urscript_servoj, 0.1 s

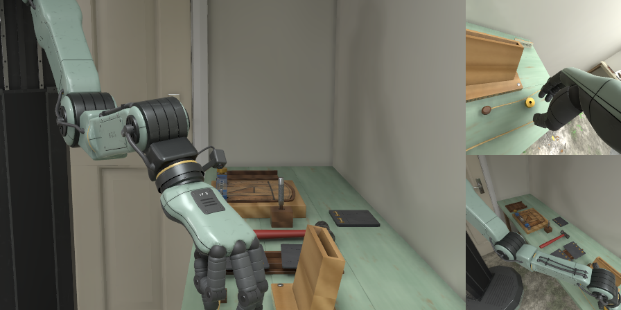R joints 16 40 61 7 -64 -11, 813 -166 888, 0 0 -100, 100 -10 0, 41, tips 19 27 149, 31 86 150, 8 88 150, -13 48 80. Torso joints 664. Base. Camera 1331 -672 1210, -70 70 -16, 71 70 0
servoj([0.2761, 0.6992, 1.0563, 0.1172, -1.1199, -0.1961])
rq_move(164)
set_thumb([0.019, 0.027, 0.149])
set_index([0.031, 0.086, 0.150])
set_middle([0.008, 0.088, 0.150])
set_ring([-0.013, 0.048, 0.080])
set_torso([0.664])
set_base([0.000, 0.000, 0.0000])

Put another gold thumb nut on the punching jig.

servoj([0.2267, 0.6995, 1.0229, -0.0354, -1.0743, 0.0517])
rq_move(162)
set_thumb([0.019, 0.026, 0.149])
set_index([0.030, 0.086, 0.150])
set_middle([0.008, 0.087, 0.149])
set_base([0.000, 0.000, -0.0002])
